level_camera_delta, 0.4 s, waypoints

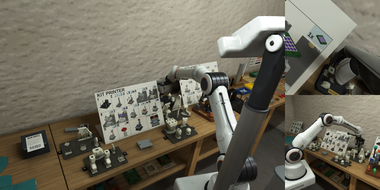R 150 773 1291, -2 100 3, -63 -4 78, 26, tips 20 42 176, 33 89 178, 9 90 178, -15 61 80, -31 60 72. Base. Camera 853, 3 51 86, 100 -6 0

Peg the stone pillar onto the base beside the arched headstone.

R500501500500500500515t501493500i500508500m500509500r501496505l500498504
